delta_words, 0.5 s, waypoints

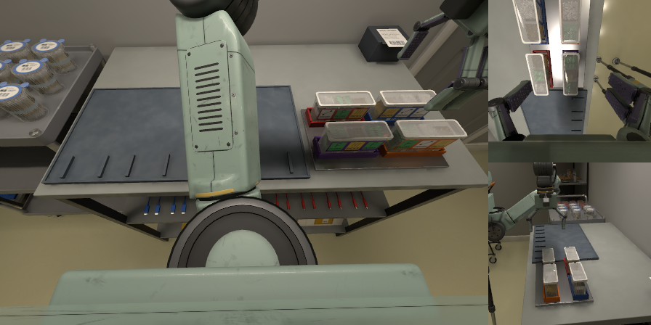R 302 215 287, 1 100 1, 2 1 -100, 120. Base. Head -1 60. Camera 433, 0 87 50, 100 0 0

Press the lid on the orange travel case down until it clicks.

R left 9 down 1 tipaway 0 close 1 B500500500
